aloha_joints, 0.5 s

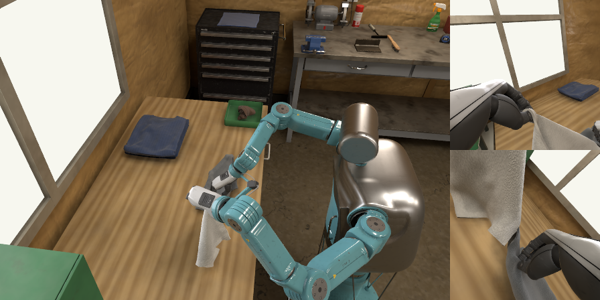R joints 111 18 -103 92 63 -62 68, 603 -19 905, 1 -1 -100, 96 27 1, 0, tips 15 45 122, 21 61 126, 3 58 125. L joints 106 50 -39 75 90 -82 25, 607 299 1238, 17 -56 -81, -95 12 -29, 0, tips 17 -41 124, 22 -54 125, 5 -51 123. Torso joints 211. Base. Camera 447 947 1979, 11 -76 -64, -99 -15 1
[1.849, 0.876, -0.672, 1.310, 1.569, -1.438, 0.429, 0.00, 0.017, -0.041, 0.124, 0.022, -0.054, 0.125, 0.005, -0.051, 0.123, 1.939, 0.323, -1.799, 1.597, 1.096, -1.083, 1.178, 0.00, 0.015, 0.045, 0.122, 0.021, 0.061, 0.126, 0.003, 0.058, 0.125, 0.211, 0.000, 0.000, 0.000]

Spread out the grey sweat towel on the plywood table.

[1.911, 0.862, -0.666, 1.224, 1.564, -1.478, 0.385, 0.00, 0.021, -0.077, 0.103, 0.019, -0.030, 0.112, 0.005, -0.044, 0.118, 1.930, 0.323, -1.815, 1.590, 1.096, -1.096, 1.176, 0.00, 0.020, 0.075, 0.104, 0.020, 0.032, 0.112, 0.005, 0.046, 0.118, 0.211, 0.000, 0.000, 0.000]
